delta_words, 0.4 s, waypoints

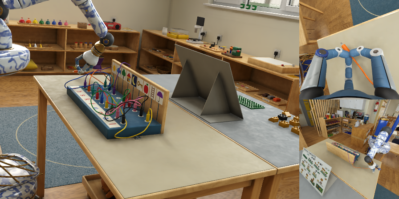R -336 465 1836, -57 80 19, 75 60 -26, 2, tips 0 -8 130, 9 4 132, -9 3 133. Base. Camera 1244, 4 30 95, 99 -12 0

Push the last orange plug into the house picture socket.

R right 5 up 10 near 6 tipright 1 close 2t500504498i490496493m510496493 B500500500
